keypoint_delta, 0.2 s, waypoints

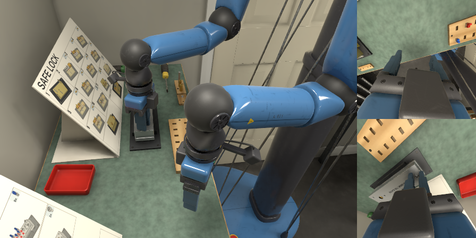R -94 500 534, 0 100 0, -31 0 -95, 16. L 50 461 294, 0 100 0, 37 0 93, 75. Base. Camera 575, 1 67 74, 100 -2 0

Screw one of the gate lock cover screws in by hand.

R500500500489500501511500498 L500500500 B500500500
